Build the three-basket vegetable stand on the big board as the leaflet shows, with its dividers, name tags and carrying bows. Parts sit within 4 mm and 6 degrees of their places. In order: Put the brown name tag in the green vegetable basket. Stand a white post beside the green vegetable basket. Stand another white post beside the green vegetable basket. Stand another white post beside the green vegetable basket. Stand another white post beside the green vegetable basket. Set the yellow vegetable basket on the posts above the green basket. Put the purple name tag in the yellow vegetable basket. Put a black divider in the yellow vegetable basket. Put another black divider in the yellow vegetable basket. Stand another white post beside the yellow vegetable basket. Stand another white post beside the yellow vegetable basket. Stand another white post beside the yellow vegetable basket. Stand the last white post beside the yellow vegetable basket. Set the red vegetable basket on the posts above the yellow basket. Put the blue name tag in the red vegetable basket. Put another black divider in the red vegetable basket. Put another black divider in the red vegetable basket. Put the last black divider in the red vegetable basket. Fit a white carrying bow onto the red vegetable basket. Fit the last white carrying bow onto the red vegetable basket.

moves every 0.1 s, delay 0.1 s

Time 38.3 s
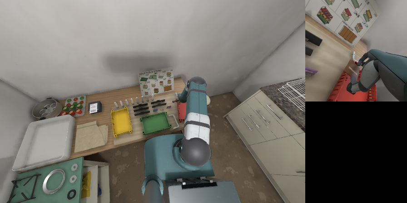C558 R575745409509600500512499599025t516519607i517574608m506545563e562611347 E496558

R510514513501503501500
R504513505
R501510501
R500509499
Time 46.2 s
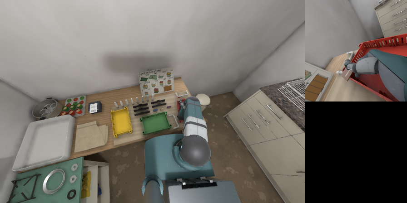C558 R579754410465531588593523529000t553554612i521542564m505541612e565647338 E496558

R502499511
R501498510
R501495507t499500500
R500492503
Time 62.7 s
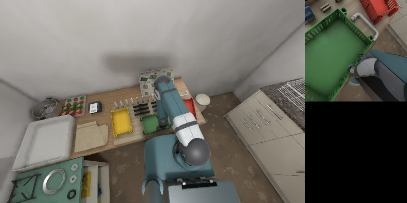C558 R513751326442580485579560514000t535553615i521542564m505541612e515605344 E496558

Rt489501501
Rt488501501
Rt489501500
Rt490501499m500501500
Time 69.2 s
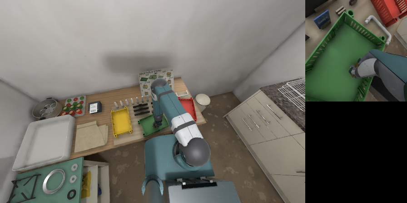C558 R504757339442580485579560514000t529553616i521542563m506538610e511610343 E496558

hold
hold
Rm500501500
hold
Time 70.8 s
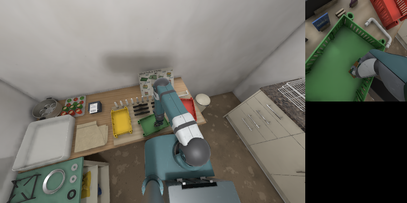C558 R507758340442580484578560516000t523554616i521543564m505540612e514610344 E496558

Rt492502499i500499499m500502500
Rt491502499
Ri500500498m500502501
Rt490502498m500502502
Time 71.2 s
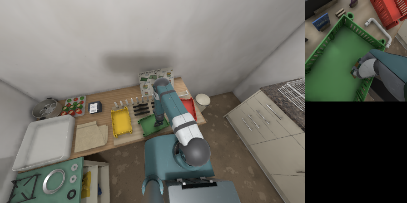C558 R507758340442580484578560516000t521554616i520542564m505542611e514610344 E496558

Rt490502498
Rt489502498m500501503
hold
hold
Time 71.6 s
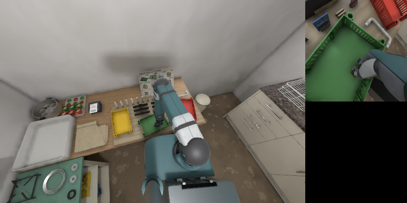C558 R507758340442580484578560516000t520555616i521542562m505542612e514610344 E496558

hold
hold
R500497500
R500493500
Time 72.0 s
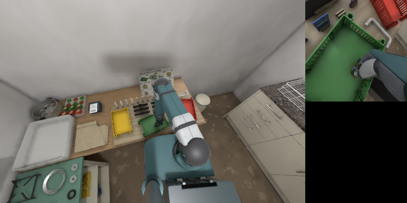C558 R507757340442580484578560516000t520554616i521542562m505542613e514610344 E496558

R500492500
R500492500
R500495500
hold
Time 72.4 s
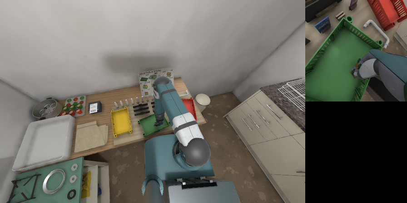C558 R507754340442580484578560516000t520554616i521542562m505542613e514607344 E496558

hold
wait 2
R500489500
R500480499
R501479495501499500500
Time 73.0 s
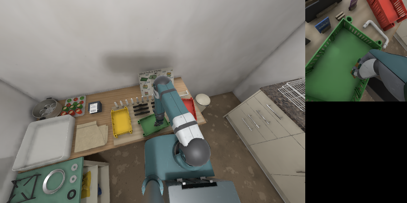C558 R507751340442580484578560516000t520554616i521542562m505542613e514602344 E496558

R503482490501498500500
R505488485500497500500
R506493482500496500500
R506497480501495500500
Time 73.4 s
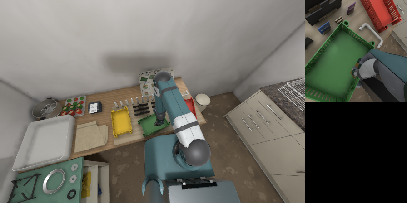C558 R508745336442580483578560519000t520554616i521542562m505542613e514598343 E496558

R506499479501495500500
R506500479500495500500
R506501482500496500500
R503506489
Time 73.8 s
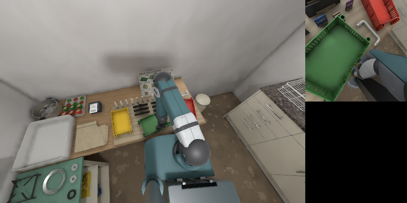C558 R511744326444580479576560526000t520554616i521542562m505542613e514599343 E496558

R501511497500499500500
R500508501
hold
hold
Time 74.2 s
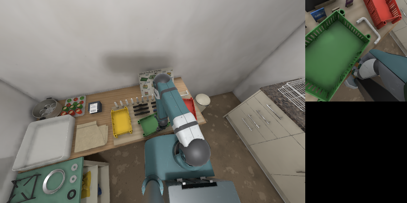C558 R511747324444580478575560527000t520554616i521542562m505542613e514602344 E496558

R500500499
hold
hold
hold
R499501503
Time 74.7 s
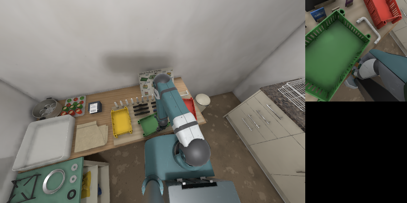C558 R511747324444580478575560527000t520554616i521542562m505542613e513602344 E496558

R497502506
R498504504
R499505502
R500504501499500500500
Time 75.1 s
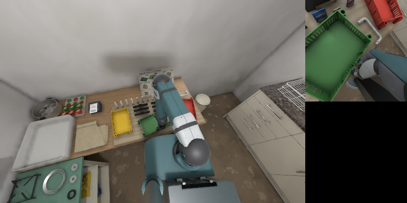C558 R511748326444580478575560526000t520554616i521542562m505542613e513603344 E496558

R500503501
R500503500499500499500
R500502500498500499500
R500502500498500499500
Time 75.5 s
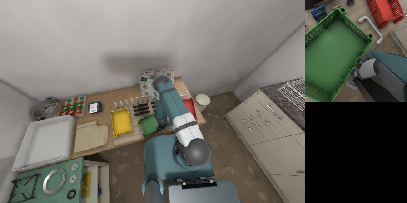C558 R510750326444580477576560526000t520554616i521542562m505542613e513604344 E496558

R500502500498500499500
hold
hold
hold
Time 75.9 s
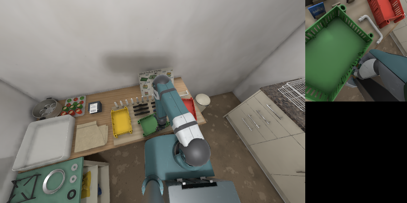C558 R510750326445580475576560524000t520554616i521542562m505542613e513604344 E496558

Rt504500500i500500501m500499498
Rm500499497
Rt504500500m500499497
Rt504500500i500500501
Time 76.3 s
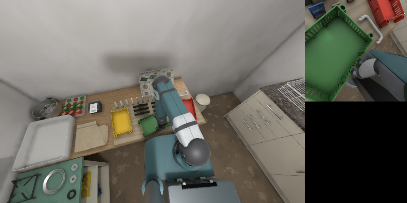C558 R510750326445580475576560524000t524554616i521542563m505541611e513604344 E496558

Rt506500500
Rt507500500m500500501
Rt507499500m500500503
Rt506499499m500500503
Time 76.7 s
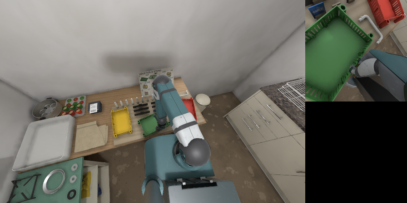C558 R510750326445580475576560524000t532554616i521542564m505541611e513604344 E496558

Rt505500499m500501503
Rt505500499i501500500
Rt505500499m500501500
Ri501500499m500500498
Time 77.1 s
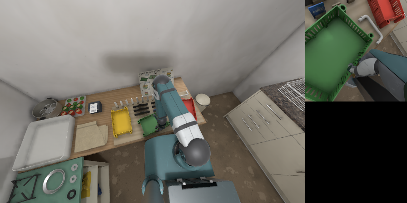C558 R510750326445580475576560524000t538553615i521542564m505542614e513604344 E496558

Rt504500499i500500499m500500497
R501501500498500499500i499500499m500500497
R501501500496500499500i498499499m500499496
R500500500496500499500i498499500m500499498
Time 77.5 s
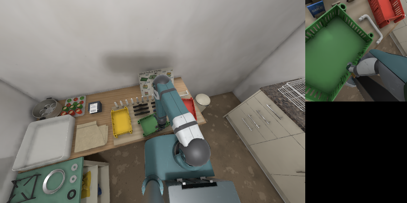C558 R511751326446580473577560522000t542553614i520542563m505542610e513604344 E496558

R500500501496500499500m500498500
R500501501496500498500i500500501m500498502
R500501500496501498500i501501502m500498502
R501501500496501498500i503502502m500500503
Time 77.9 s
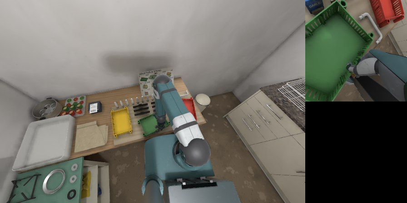C558 R511751326447579468578560518000t542553614i520541564m505540611e513604344 E496558

R501501501496500499500i503503502m500502503
R500501500496500499500i503502500m500503503
R500501500496500499500i501501499m500504501
R501501501497501499500i499499497m500503499
